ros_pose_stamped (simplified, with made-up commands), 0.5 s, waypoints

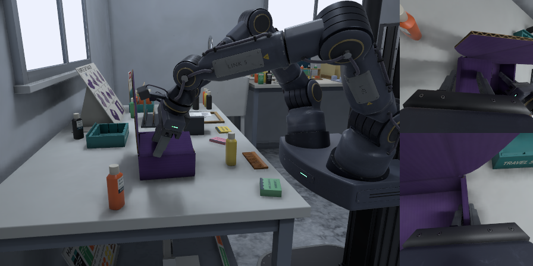R 626 -124 21, 50 0 -86, 0 -100 0, 13. L 630 112 102, 35 -37 -86, 0 -92 40, 49. Base. Camera 663 909 353, -17 -95 -27, -98 18 0
right_pose: {position: {x: 0.6262, y: -0.1245, z: 0.0213}, orientation: {x: 0.965, y: 0.000, z: 0.261, w: 0.000}}
right_gripper: {position: 0.0127}
left_pose: {position: {x: 0.6298, y: 0.1117, z: 0.1017}, orientation: {x: 0.963, y: 0.038, z: 0.175, w: 0.200}}
left_gripper: {position: 0.0493}
base: {forward: 0.0000, left: 0.0000, turn_left: 0.000}

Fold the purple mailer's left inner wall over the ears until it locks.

right_pose: {position: {x: 0.6269, y: -0.1247, z: 0.0156}, orientation: {x: 0.964, y: 0.000, z: 0.268, w: 0.001}}
right_gripper: {position: 0.0126}
left_pose: {position: {x: 0.6324, y: 0.0863, z: 0.0577}, orientation: {x: 0.966, y: 0.031, z: 0.220, w: 0.133}}
left_gripper: {position: 0.0444}
base: {forward: 0.0001, left: 0.0000, turn_left: 0.000}
